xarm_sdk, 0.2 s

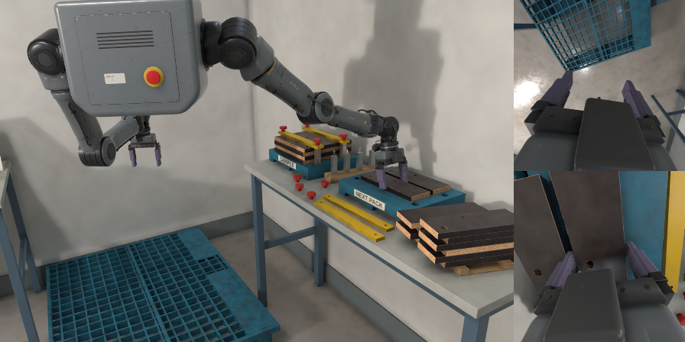R 357 -758 928, -23 -13 -97, -50 87 0, 94. L 525 214 977, 0 0 -100, 0 -100 0, 94. Base. Camera -1071 -361 1501, 94 7 -34, 6 -100 -5
right.set_servo_cartesian([357.0, -758.5, 928.2, 179.9, -15.1, -149.9])
right.set_gripper_position(850)
left.set_servo_cartesian([524.8, 213.6, 976.6, 180.0, 0.0, 0.0])
left.set_gripper_position(850)
base.move(0.0, 0.0, 0.0)

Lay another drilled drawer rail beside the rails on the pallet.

right.set_servo_cartesian([357.0, -758.5, 936.2, 180.0, -15.1, -149.9])
left.set_servo_cartesian([524.7, 213.4, 976.7, 180.0, 0.0, 0.0])
base.move(-0.1, -0.1, 0.0)
